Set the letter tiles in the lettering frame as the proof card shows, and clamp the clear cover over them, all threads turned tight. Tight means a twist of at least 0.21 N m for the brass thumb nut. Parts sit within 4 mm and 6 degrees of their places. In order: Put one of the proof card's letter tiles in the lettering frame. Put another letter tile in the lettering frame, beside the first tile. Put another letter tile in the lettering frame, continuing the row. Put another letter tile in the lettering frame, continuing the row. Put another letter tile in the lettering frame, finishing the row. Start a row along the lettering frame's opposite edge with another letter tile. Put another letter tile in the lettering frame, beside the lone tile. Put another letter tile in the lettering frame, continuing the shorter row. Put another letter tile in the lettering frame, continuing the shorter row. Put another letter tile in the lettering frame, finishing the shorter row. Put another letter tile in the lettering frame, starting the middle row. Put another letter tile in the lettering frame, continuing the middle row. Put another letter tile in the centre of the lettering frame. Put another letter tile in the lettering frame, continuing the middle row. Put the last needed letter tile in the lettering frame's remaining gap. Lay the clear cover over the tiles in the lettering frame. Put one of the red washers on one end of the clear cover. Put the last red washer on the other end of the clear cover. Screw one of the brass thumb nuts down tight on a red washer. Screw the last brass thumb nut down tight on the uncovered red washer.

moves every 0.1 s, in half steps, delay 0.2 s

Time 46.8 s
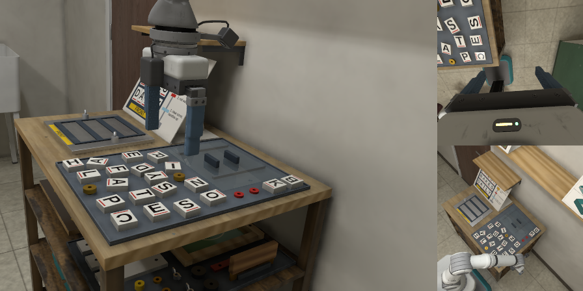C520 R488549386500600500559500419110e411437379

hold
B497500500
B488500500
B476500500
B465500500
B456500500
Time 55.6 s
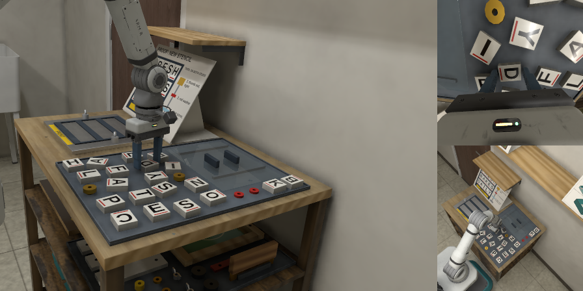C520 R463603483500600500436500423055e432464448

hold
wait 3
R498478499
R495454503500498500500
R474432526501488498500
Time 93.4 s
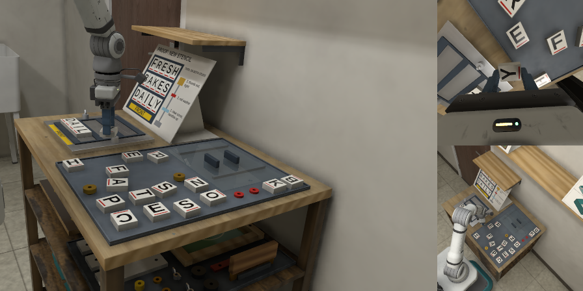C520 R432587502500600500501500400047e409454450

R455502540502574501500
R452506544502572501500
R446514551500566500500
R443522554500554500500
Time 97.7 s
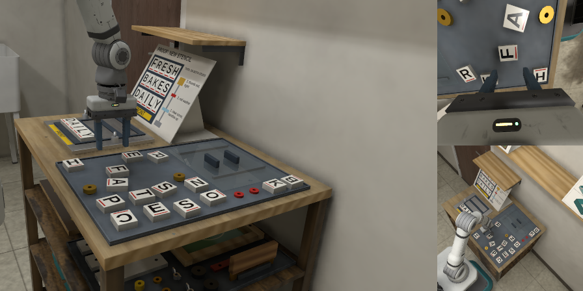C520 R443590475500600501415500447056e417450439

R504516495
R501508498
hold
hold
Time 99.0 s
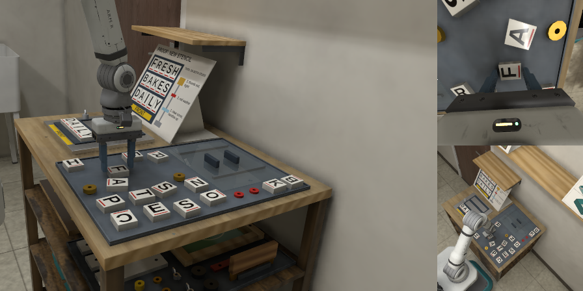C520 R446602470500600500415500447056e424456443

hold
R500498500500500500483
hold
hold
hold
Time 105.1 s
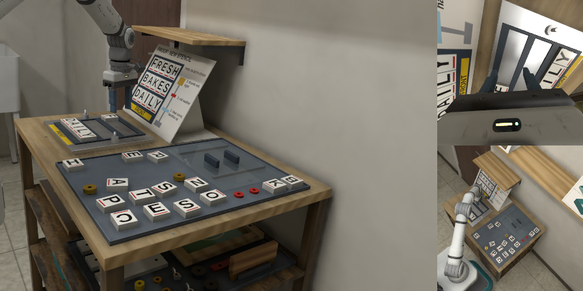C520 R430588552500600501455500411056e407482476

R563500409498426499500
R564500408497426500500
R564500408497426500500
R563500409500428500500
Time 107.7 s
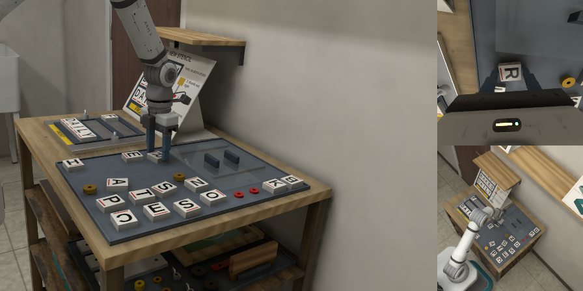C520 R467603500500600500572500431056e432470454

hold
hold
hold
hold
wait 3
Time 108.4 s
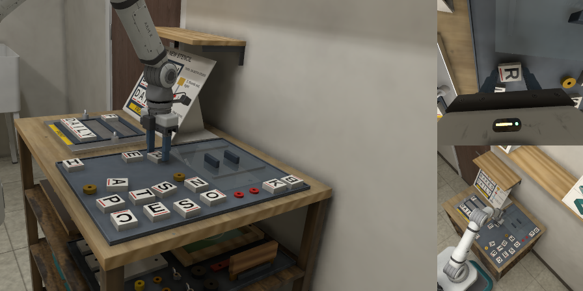C520 R467603500500600500572500431052e432470455

hold
hold
R498478499
R495456503500498500500
R481434526500492500500
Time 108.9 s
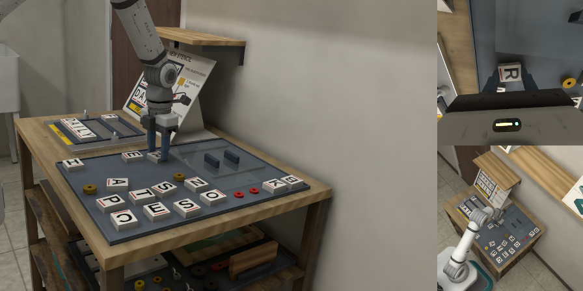C520 R467603500500600500572500431047e432470455

R463430552500482500500
R447446578500464500500
R436470592500446500500
R431488598500434500500
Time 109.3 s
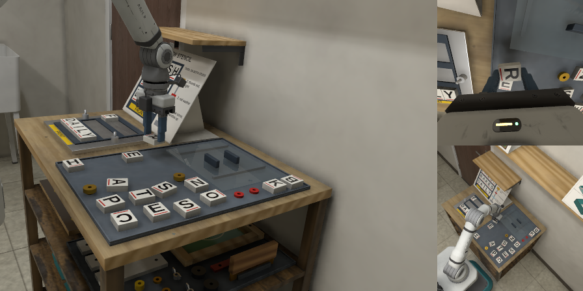C520 R462590507500600500578500438047e427465453

R430496600500430500500
R430498600502428501500
R431500598502428501500
R431500598500428500500
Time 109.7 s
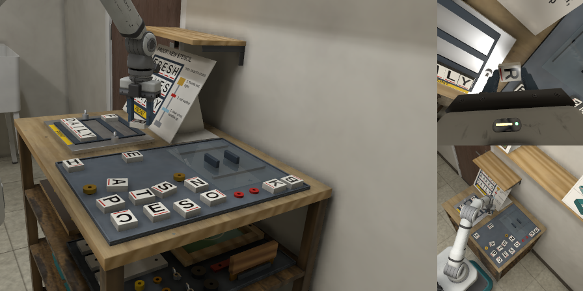C520 R448587527500600500598499480047e418467461

R431500598500430500500
R430502600500430500500
R431506598502434501500
R438516589502450501500
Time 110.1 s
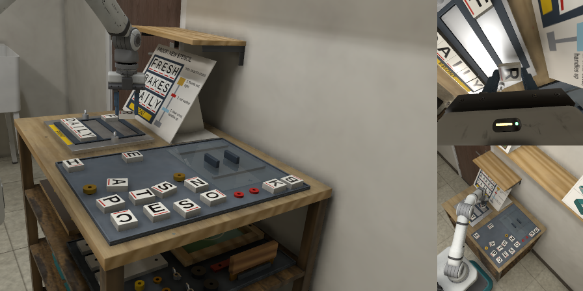C520 R433587547500600499595500531047e410476472

R448526574502468501500
R465530549
R479528529501496498500
R493520512
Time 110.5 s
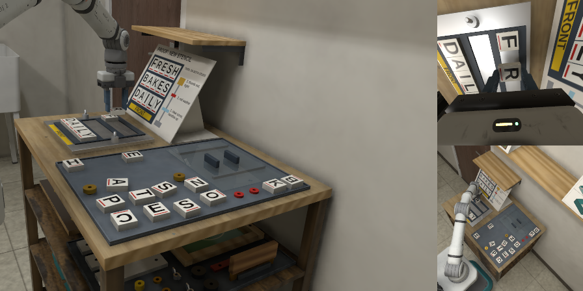C520 R421591564500600499580501560047e404490482

R496516505
R499508502502500501500
R500502500
hold
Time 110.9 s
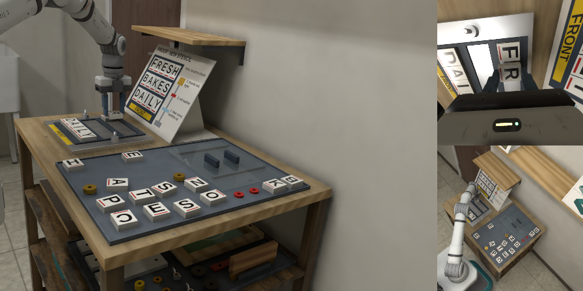C520 R419596566500600500580500560047e402496484

hold
hold
R500508500
R500516500
R500520500
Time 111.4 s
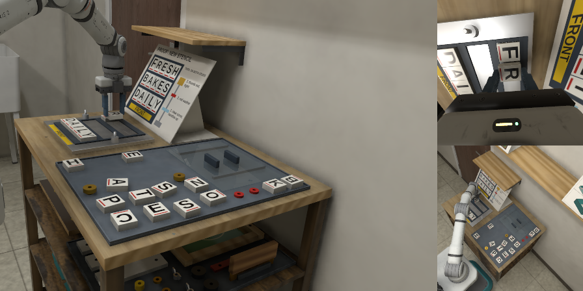C520 R419596566500600500580500560047e403496484

R501518498
R501514498
R500510500
R497506503
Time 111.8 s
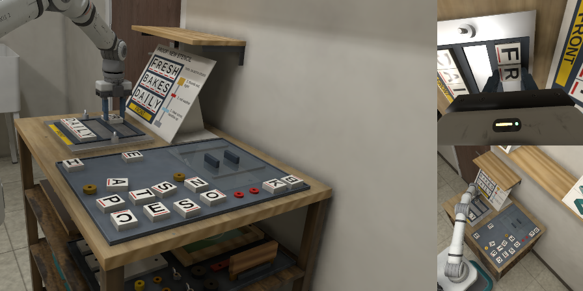C520 R419600566500600500580500560047e403498485

R496504502
hold
R499500502500500500510
R499500502500500500509
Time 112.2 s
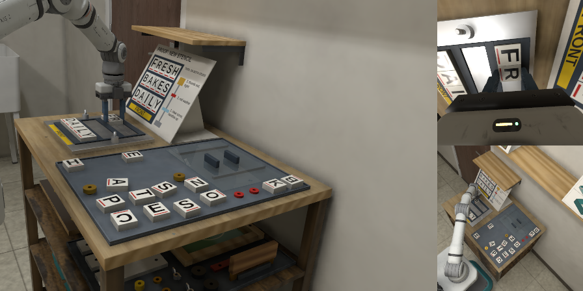C520 R419601567500600500580500560047e403499486

hold
hold
hold
hold
R501478498
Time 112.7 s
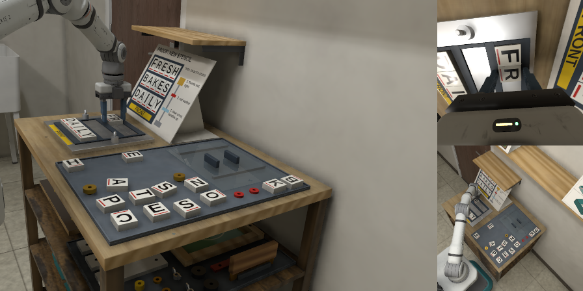C520 R419601567500600500580500560056e403499486

R502456491
R514438463
R529438429
R545452400500502500500
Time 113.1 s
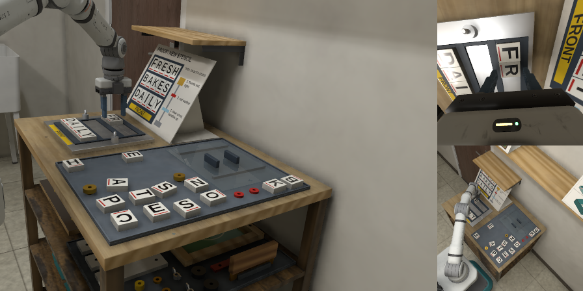C520 R419596566500600500580500560056e403496485

R549474385499504502500
R551492379499504502500
R552498378498504499500
R553500376498504499500
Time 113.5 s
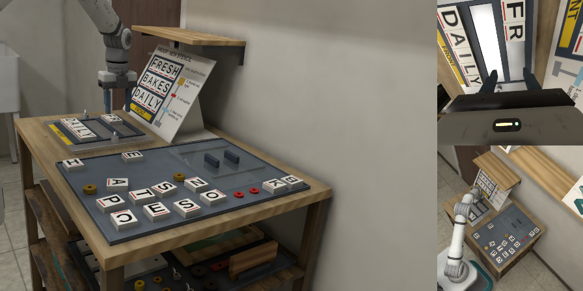C520 R428587545499600501581500559056e407477473

R552500378498504499500
R552502378497506500500
R550506381
R545516390500504500500
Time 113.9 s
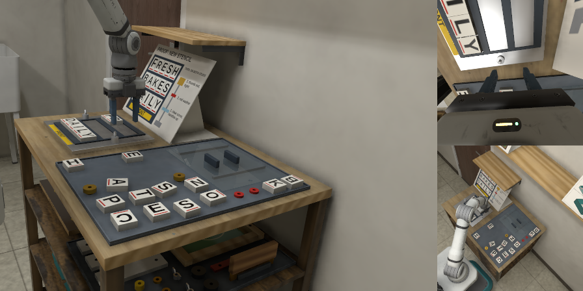C520 R440588520500600501583500556056e412464461

R538524408
R527528437
R516528464
R507524485
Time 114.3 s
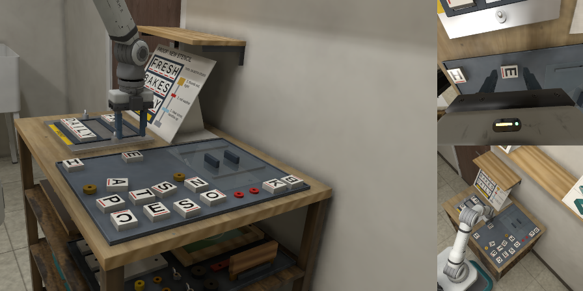C520 R449591499500600501584500554056e419458451

R503518493
hold
hold
hold
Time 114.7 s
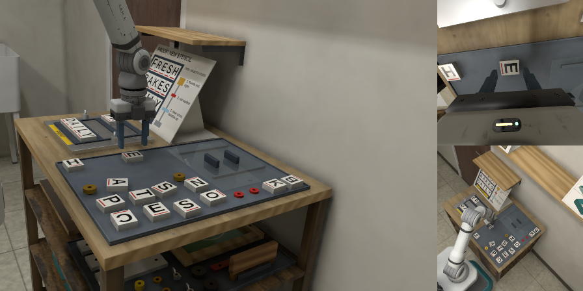C520 R450596496500600501584500554056e422460451

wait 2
R498514499
R498528499
R498534499
R500526500
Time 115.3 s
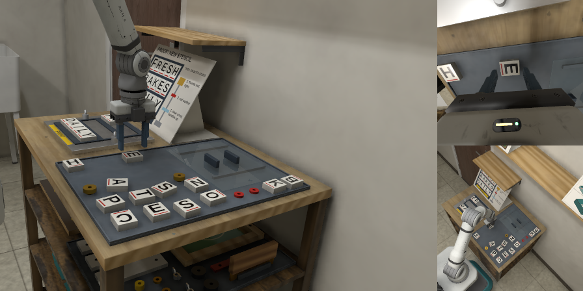C520 R450597496500600500584500554056e422461452

R498518499
R500510500
hold
hold
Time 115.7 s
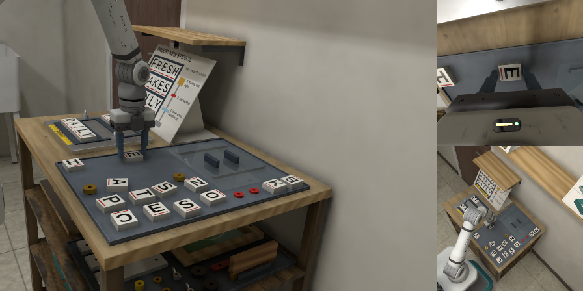C520 R450603496500600500584500554056e424464454

R500500500500500500483
hold
hold
hold
hold
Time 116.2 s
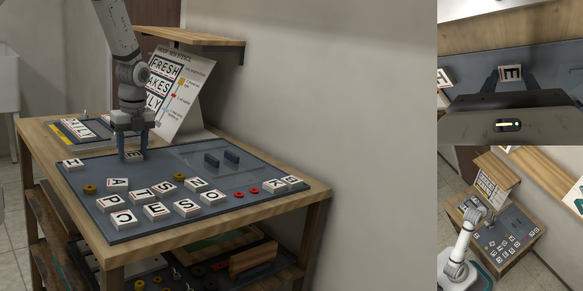C520 R450603496500600500584500554049e424465455

hold
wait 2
R499476502
R497450507
R484430536
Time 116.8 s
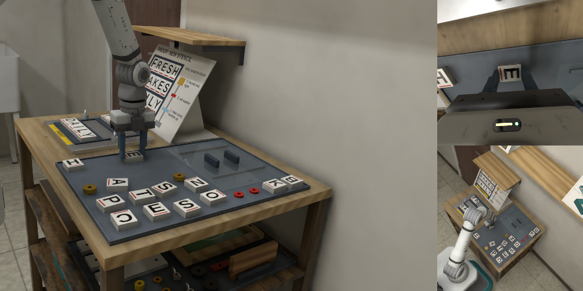C520 R450603496500600500584500554047e424465455

R472430570500498500500
R462450605498496499500
R455472620500496500500
R451490628500496500500
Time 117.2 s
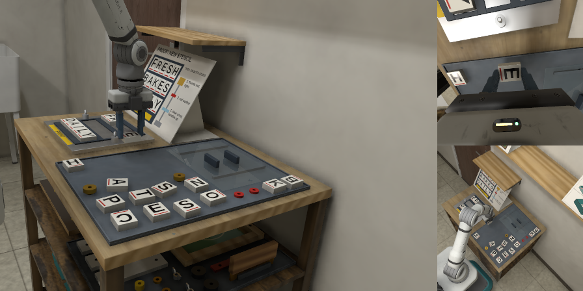C520 R446589506500600500584500555047e418459452

R450496629502494501500
R450502629502494501500
R451506628502496501500
R456514619502496501500
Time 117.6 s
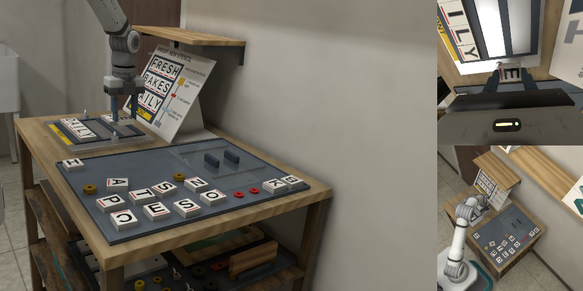C520 R436587532500600500581500558047e412467463

R460524604
R472530573
R485532541
R493526518
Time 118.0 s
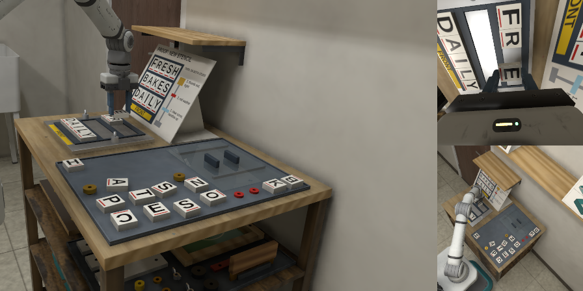C520 R427591555500600500580501560047e407482476

R499518507
hold
R501502498
hold
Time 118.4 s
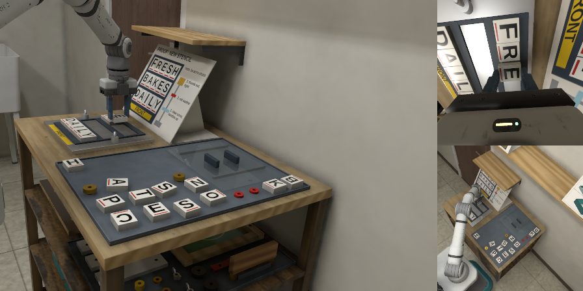C520 R425596559500600500580500560047e406489481

hold
R500500500
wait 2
R500506500
R500514500
R500520500
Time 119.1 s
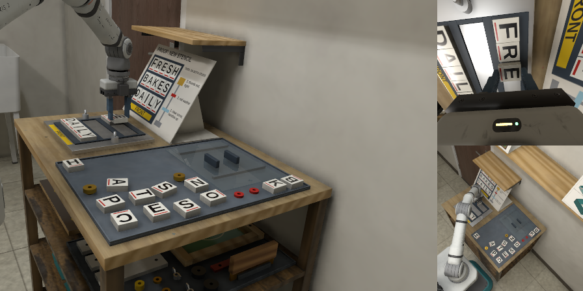C520 R425596558500600500580500560047e406489481

R500518500
R500514500
R500510500
R499508502
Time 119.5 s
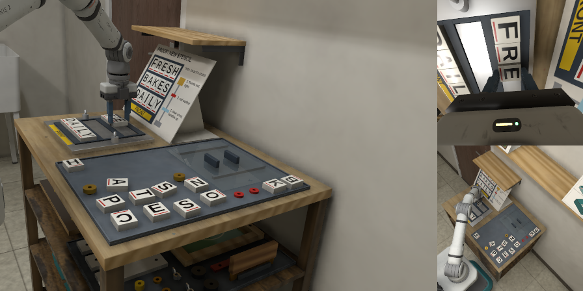C520 R425599558500600500580500560047e406491482

R497504503
hold
R499502502500500500510
R499502502500500500509
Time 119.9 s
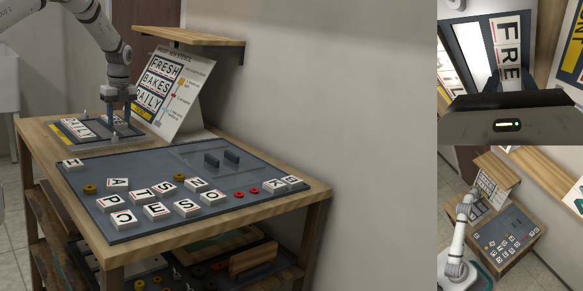C520 R425601559500600500580500560047e406493482

hold
hold
hold
hold
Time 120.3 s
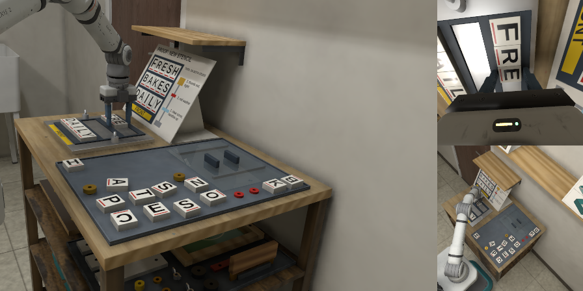C520 R425602559500600500580500560057e406493482

hold
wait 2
R498476499
R503454493
R518436465500502500500
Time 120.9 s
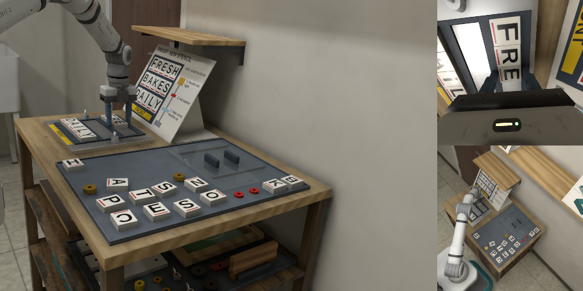C520 R425601559500600500580500560056e406493482

R534440432500506500500
R548454405500516500500
R555474390500526500500
R560490384499538502500
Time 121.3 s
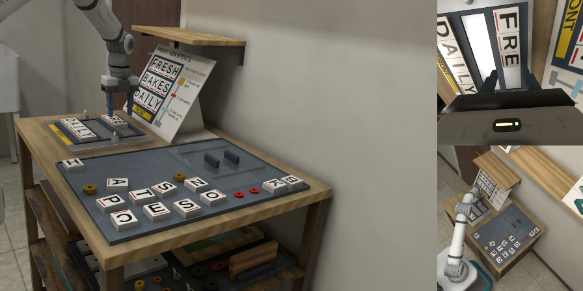C520 R429591552500600500581500558056e407482476

R561498382499544502500
R560500381498548499500
R560500381498548499500
R560500381498550499500
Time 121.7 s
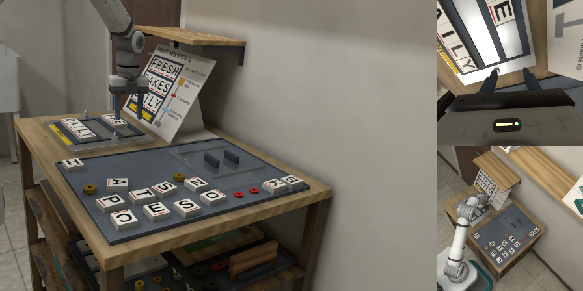C520 R441587529499600501593500537056e414468464

R561500382499550502500
R560500384499550502500
R560500384498548499500
R560500381498548499500
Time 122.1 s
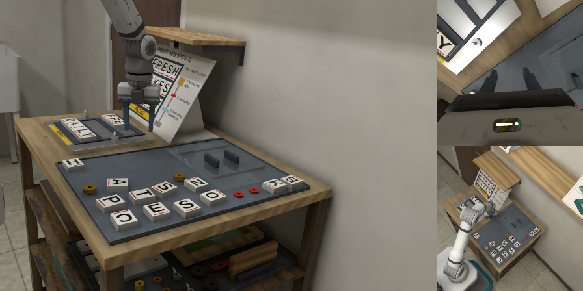C520 R454587505500600501600500502056e420460451

R560498381498548499500
R561498382498550499500
R560500384498550499500
R560500384500548500500
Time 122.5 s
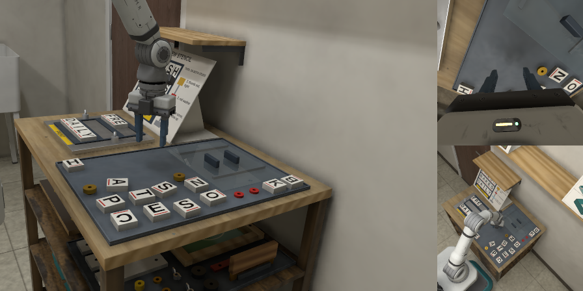C520 R466587481500600501595500468056e427455439

R561500382499548502500
R561502382497542500500
R560506384498534499500
R554516395498524499500
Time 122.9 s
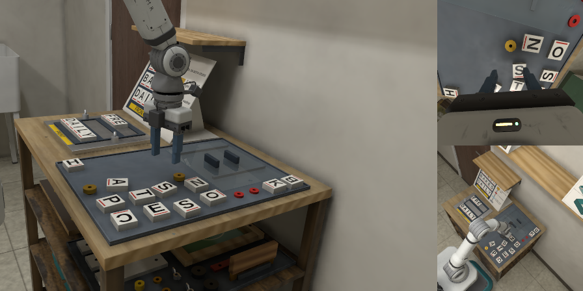C520 R479587457500600501578501437056e434453426

R546524411498516499500
R532528441
R519528467
R508524486
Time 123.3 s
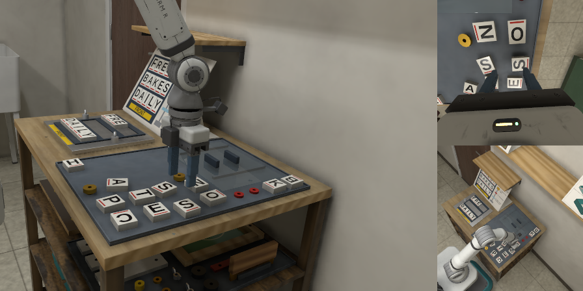C520 R490590436500600500564500423056e442454416

R502518494
R501508498500500500500
R500502500
hold
